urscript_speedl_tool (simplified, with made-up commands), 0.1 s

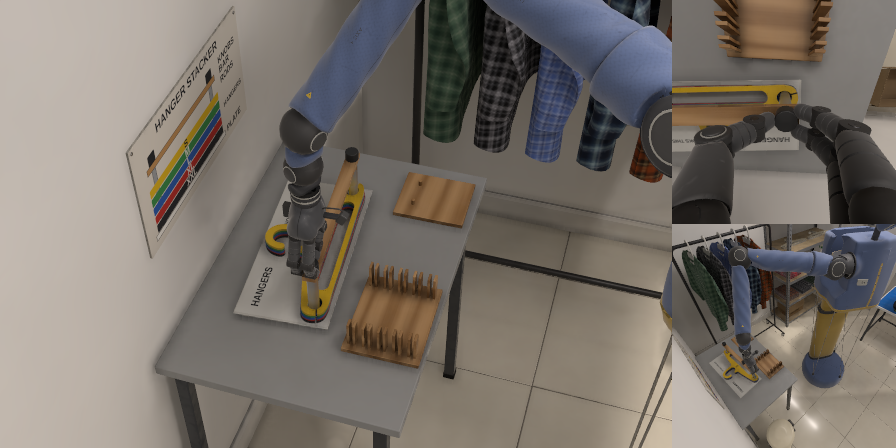R -104 1554 1453, 0 100 0, -32 0 -95, 21, tips 0 -22 176, 15 22 178, -15 21 178. Base. Camera 2504, -2 71 71, 100 3 0

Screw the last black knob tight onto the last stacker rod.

speedl(in_tool([0.005, -0.001, -0.002, 0.00, 0.00, 1.80]), a=5)
rq_move(245)
set_thumb([0.000, 0.000, 0.000])
set_index([0.000, 0.000, 0.000])
set_middle([0.000, 0.000, 0.000])
set_base([0.000, 0.000, 0.00])
